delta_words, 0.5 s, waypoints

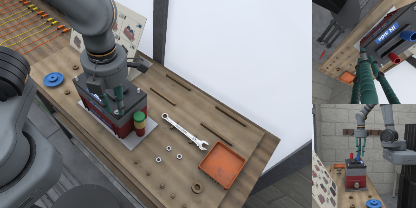R -108 498 349, 1 100 0, -74 0 67, 29. Base. Camera 1560, 2 81 59, 100 -2 0

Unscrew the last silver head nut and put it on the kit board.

R down 24 tipaway 0 B500500500
